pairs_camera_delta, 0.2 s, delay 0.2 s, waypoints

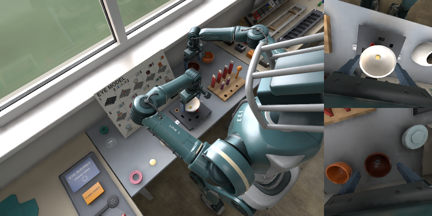R 189 -275 1192, 9 53 85, -76 58 -29, 104. L 151 -27 1022, 8 52 85, -76 59 -28, 95. Base. Camera 970, -9 -52 -85

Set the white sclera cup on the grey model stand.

R: position x=+0 y=-1 z=-1 rotation rx=+0.2 ry=-0.4 rz=-0.7 | L: position x=+1 y=+3 z=+5 rotation rx=+0.2 ry=+0.2 rz=-0.1 grip=-9 | base forward=+0 left=+0 turn_left=+0.1
